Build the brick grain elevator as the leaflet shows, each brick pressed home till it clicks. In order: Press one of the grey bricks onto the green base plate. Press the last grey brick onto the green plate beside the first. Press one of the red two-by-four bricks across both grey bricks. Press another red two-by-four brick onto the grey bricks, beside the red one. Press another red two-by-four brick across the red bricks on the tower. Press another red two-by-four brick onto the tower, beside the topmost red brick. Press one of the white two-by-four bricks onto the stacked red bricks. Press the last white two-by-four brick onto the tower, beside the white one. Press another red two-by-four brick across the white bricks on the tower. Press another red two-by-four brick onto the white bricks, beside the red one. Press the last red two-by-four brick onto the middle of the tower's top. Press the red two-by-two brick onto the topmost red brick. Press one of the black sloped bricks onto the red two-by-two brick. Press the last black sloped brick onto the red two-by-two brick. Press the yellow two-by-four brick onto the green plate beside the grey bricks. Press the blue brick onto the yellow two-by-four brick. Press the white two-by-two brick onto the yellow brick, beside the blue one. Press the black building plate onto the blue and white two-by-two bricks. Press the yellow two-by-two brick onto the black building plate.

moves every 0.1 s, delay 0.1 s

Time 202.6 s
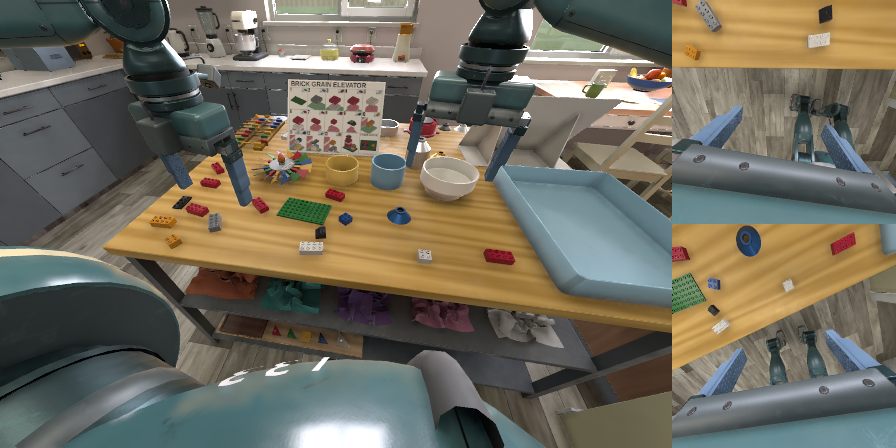C543 R549545335500600501593500463110e594510278 L455551327500600500593500463110e390501289 E522544

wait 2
L499500501
L497499503
L494498504501500499500e496503496
L492498506501499498500e495504494
L490498507501499497500e494506493
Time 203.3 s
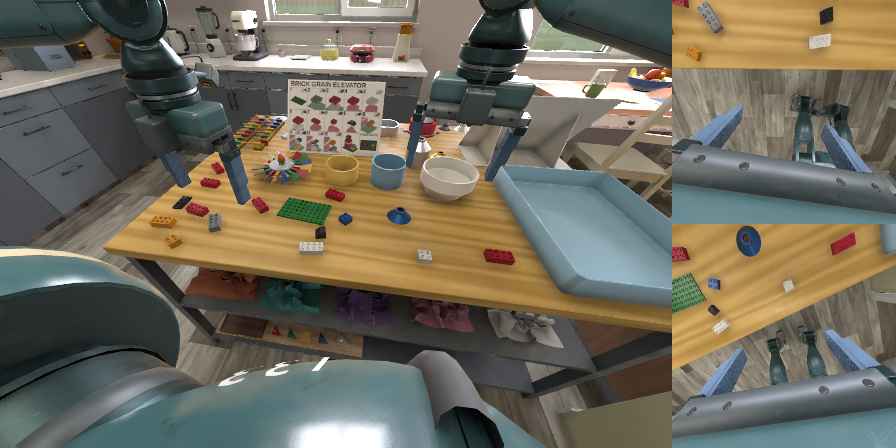C543 R549546335500600501593500463110e594510278 L453550328501600500593500463110e389502288 E522544

L488498509501499497500e493507493
L486498510501500497500e493508493
L485499510501500497500e492509492
L483499511502500496500e492512492
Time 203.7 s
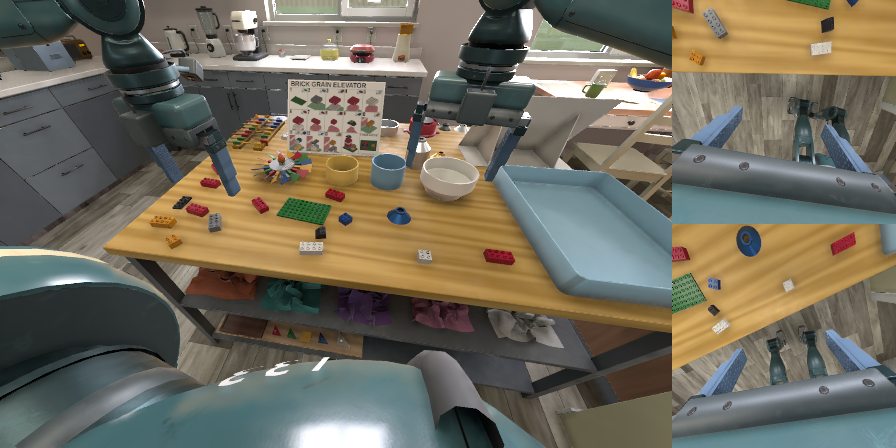C543 R549545335500600501593500463110e594510278 L448550331505600502593496464110e386505285 E522544

L481500512502500496500e491514492
L480501512501500496500e491515493
L480503512501501496500e492516494
L480505513501502495500e492517494
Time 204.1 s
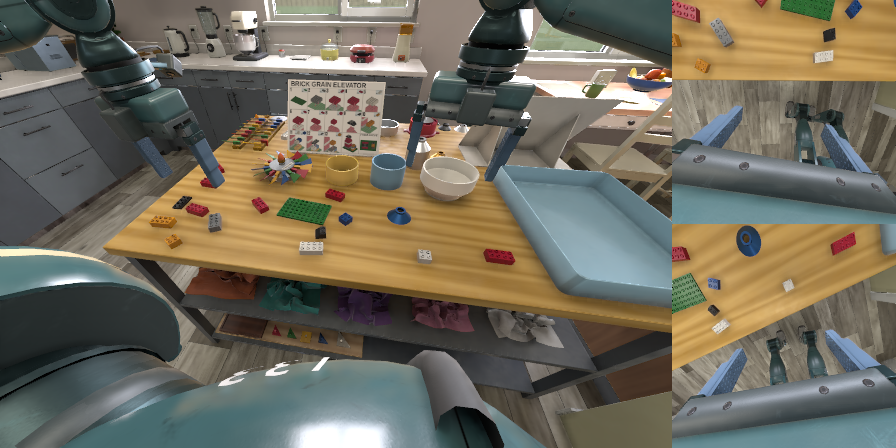C543 R549545335500600501593500463110e594510278 L440550336511599504593491464110e382511282 E522544

L480506513501503495500e493519496
L481508513501504495500e494521499
L483510513501505495500e495521500
L485512513501506495500e496521502
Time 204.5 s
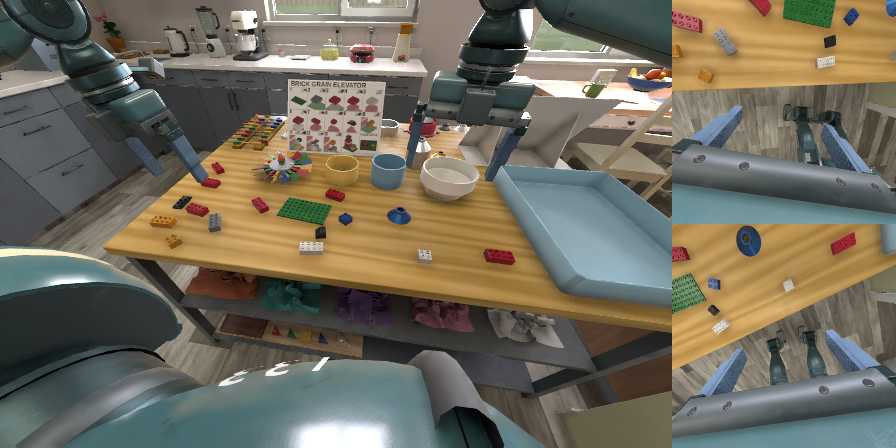C543 R549545335500600501593500463110e594510278 L432552341520598505590484460110e379519280 E522544

L487514513501507496500e498522506
L489514514501508497500e500519509
L492515515501509497500e500519509
L494515515501510498500e502517512
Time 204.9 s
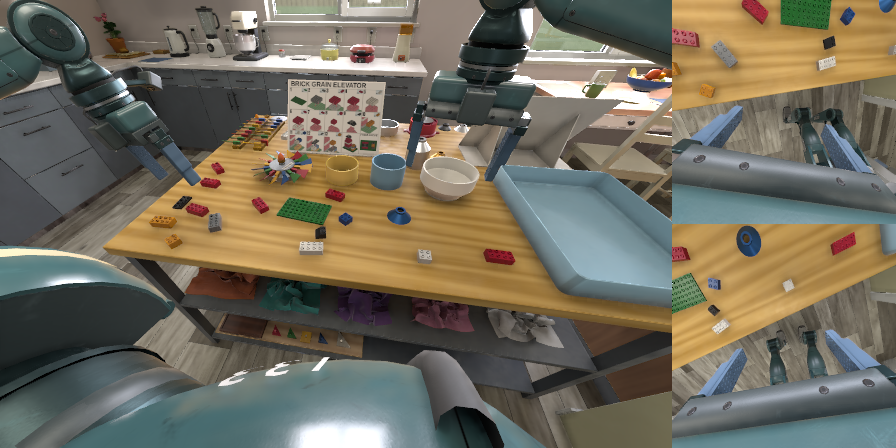C543 R549545335500600501593500463110e594510278 L426558347527596504585478451110e378527282 E522544

L496514515501511498500e503514514
L498514516501511499500e504512515
L500512516501512500500
L500510516502512502500
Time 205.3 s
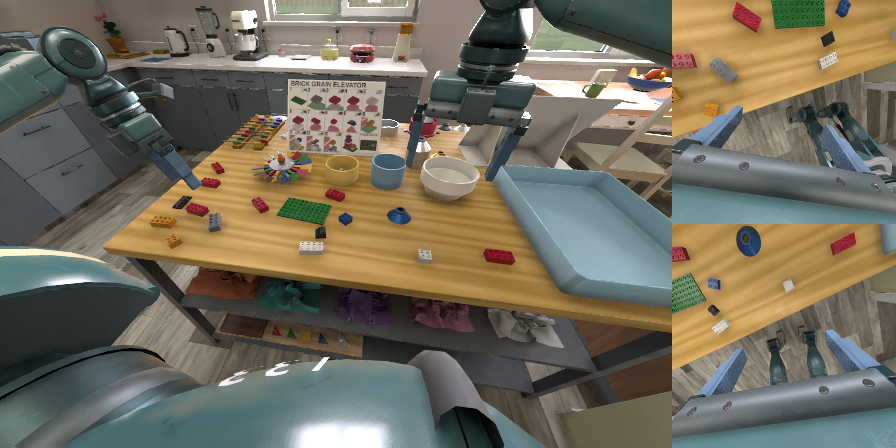C543 R549545335500600501593500463110e594510278 L424564353530595501575476439110e380533287 E522544

L500508516502512503500e509506518
Re500498500 L500506516502512503500e508499516
Re500499499 L500503515502512504500e508494515
L498500517503513505500e510494516
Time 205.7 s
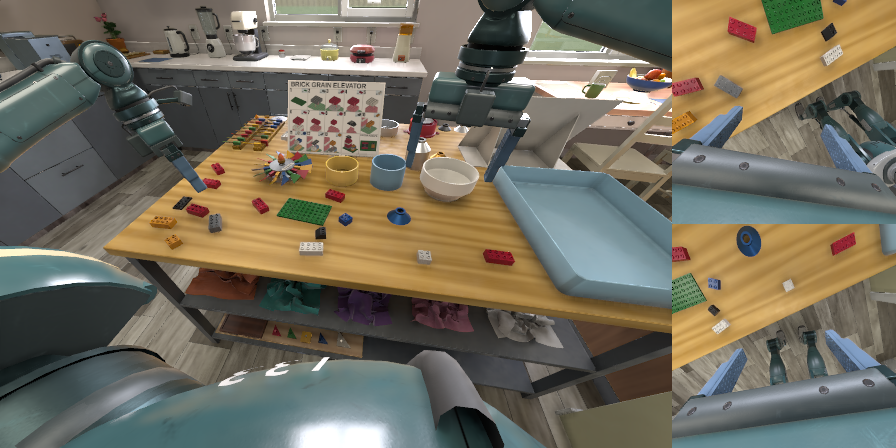C543 R549546335500600501593500463110e594510278 L424568360528596497564479426110e383537294 E522544

L496497518503514507500e511491516
L496496515503512507500e510489513
L494495512502509506500e508489510
L493493512502508506500e508488509
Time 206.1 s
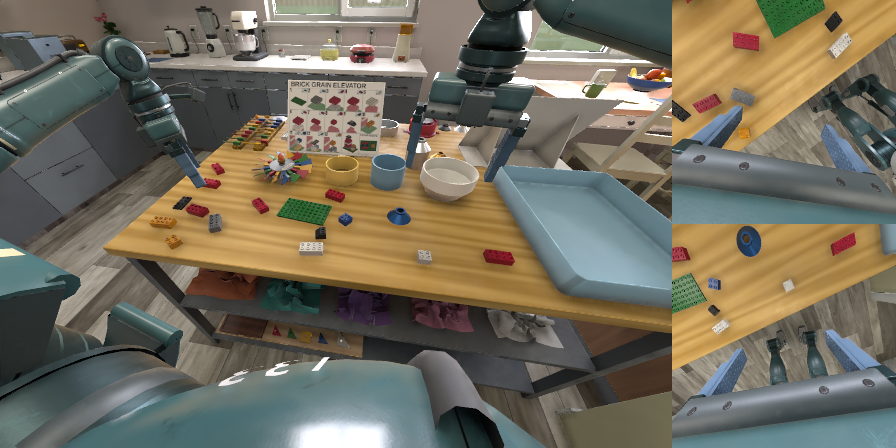C543 R549546335500600501593500463110e594510278 L423568366520598497551487415110e387534301 E522544

L492491511502508507500e507487507
L491490510502507507500e506490506
L491490508502506506500e505490505
L491491507502505505500e504489503
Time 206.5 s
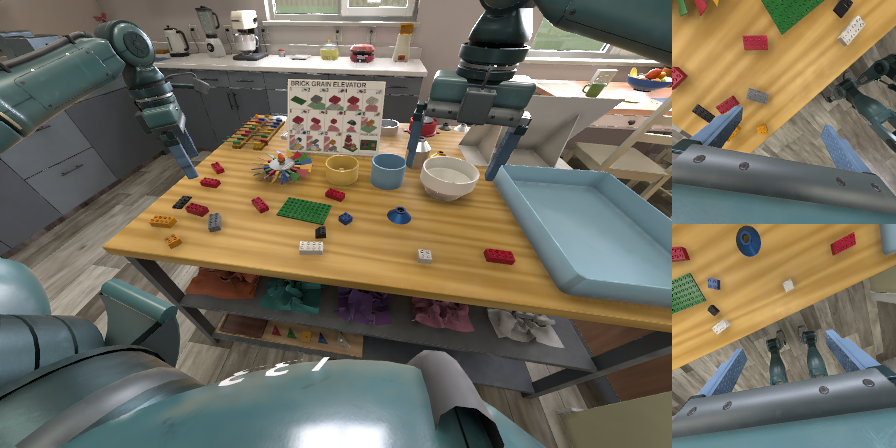C543 R549545335500600501593500463110e594509278 L420564370512599497543493410110e390528304 E522544

L491491506502504505500e503489501
L492491505501503505500e503492501
L493492504501502504500e503493502
L494494503501502503500e502494501
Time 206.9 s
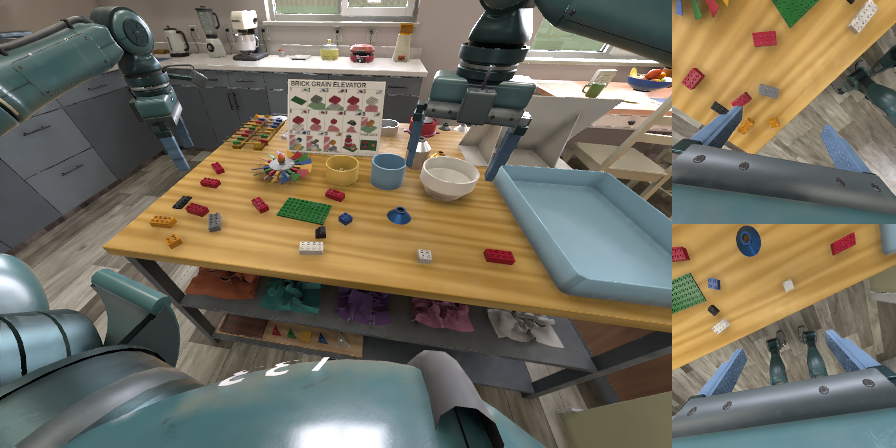C543 R549545335500600501593500463110e594509278 L416560373503600499536498407110e391524305 E522544

L495496502
L497498501500501501500
L499499500
hold
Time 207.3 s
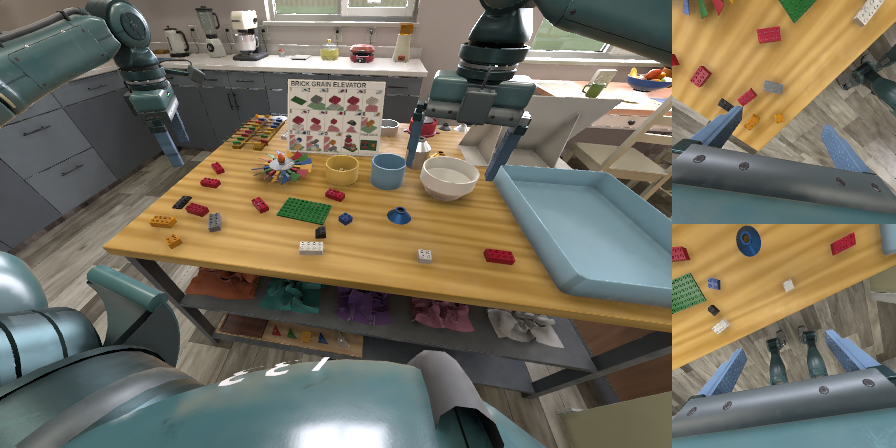C543 R549545335500600501593500463110e594509278 L414558374500600500534500406110e392522305 E522544

hold
hold
L498510503501500499500
L496521506501500497478
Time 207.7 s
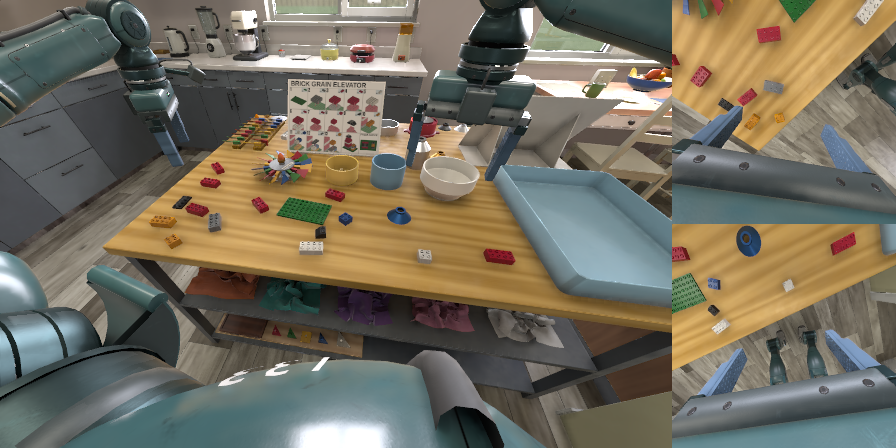C543 R549545335500600501593500463110e594509278 L414558374500600500534500406110e392522305 E522544

L495534507501500496500
L496542507501500495500
L496548506501500496500
L496550506501500496500
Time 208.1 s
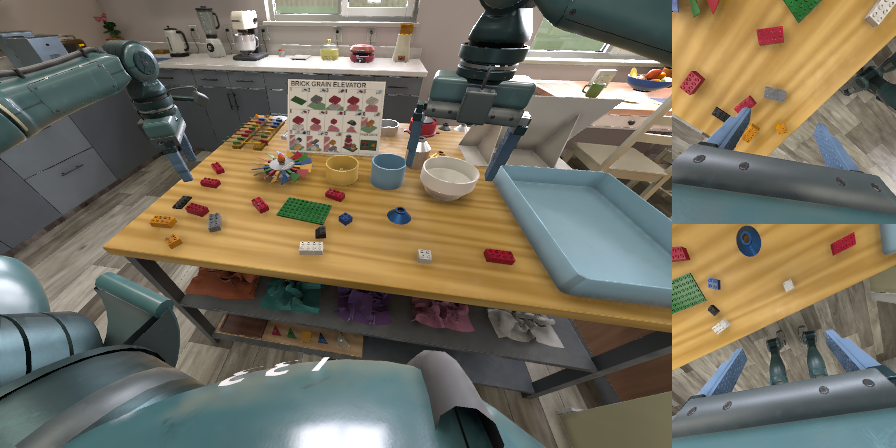C543 R549545335500600501593500463110e594509278 L412573377506600502534500406088e391526305 E522544

L496551506501500496500e499507499
L496549505502500496500
L497544505502500496500
L497538505501500496500
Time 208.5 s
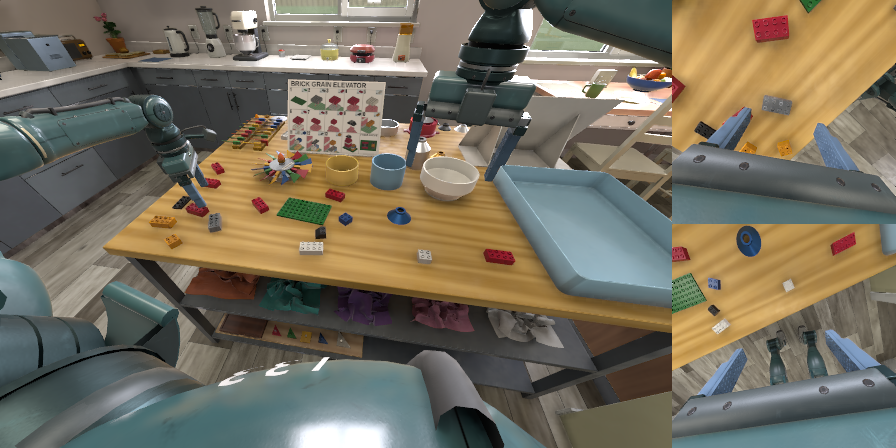C543 R549545335500600501593500463110e594509278 L410594380511599504535500406088e390530305 E522544

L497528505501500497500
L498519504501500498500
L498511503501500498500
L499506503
